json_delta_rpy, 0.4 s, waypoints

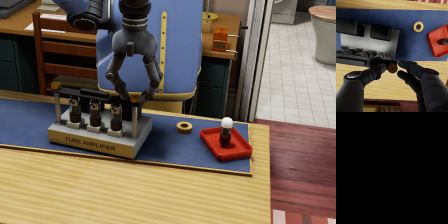R 682 -22 193, 0 1 -100, 18 98 1, 29, tips 0 -26 177, 15 25 178, -15 25 178. Camera 1725 33 725, -87 3 -49, 1 100 5

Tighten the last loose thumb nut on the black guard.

{"arm": {"position": {"x": 1.8, "y": 0.1, "z": 0.8}, "rotation": {"roll": 0.1, "pitch": -0.5, "yaw": 42.8}, "thumb": {"thumb_x": 0.0, "thumb_y": 0.4, "thumb_z": -0.4}, "index": {"index_x": 0.0, "index_y": -0.2, "index_z": 0.8}, "middle": {"middle_x": 0.0, "middle_y": -0.1, "middle_z": 0.1}}}
